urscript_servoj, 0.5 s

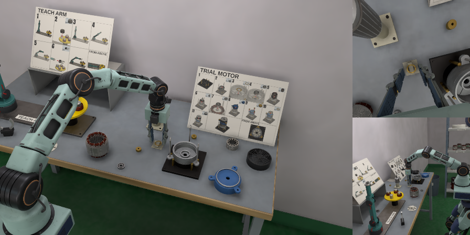R joints 1 61 -36 67 35 62 -39, 625 -210 40, 0 -1 -100, 1 -100 1, 47. Torso joints 384. Base. Camera -420 -580 1057, 75 21 -63, 29 -96 3
servoj([0.0129, 1.0652, -0.6213, 1.1713, 0.6082, 1.0786, -0.6729])
rq_move(168)
set_torso([0.384])
set_base([0.000, 0.000, 0.0000])

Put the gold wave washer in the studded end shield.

servoj([0.0170, 1.0778, -0.6136, 1.1723, 0.6117, 1.0624, -0.6754])
